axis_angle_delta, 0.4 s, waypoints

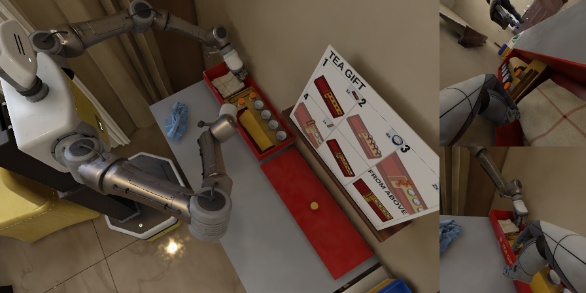R 558 -161 153, -6 18 -98, 70 71 9, 21, tips 14 24 134, 16 76 135, 7 47 80, -11 44 72. L 759 41 57, 25 -21 -95, 5 98 -20, 0, tips 17 -42 134, 18 -55 135, 7 -47 74, -11 -44 66. Base. Camera 333 -672 1169, 14 37 -92, 88 -48 -6

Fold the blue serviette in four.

right position: 0.0 0.0 0.0; gripper: 2.1; thumb: 0.0 0.1 -0.1; index: 0.0 0.0 0.0; middle: 0.0 0.0 0.0; ring: 0.0 0.0 0.0
left position: 0.1 -0.6 -1.1; rotation: 0.11 -0.99 0.09 0.5; thumb: 0.1 -0.3 -0.1; index: 0.1 0.1 -0.1; middle: 0.0 0.0 0.2; ring: 0.0 0.0 0.0
base: 0.0 0.0 0.0
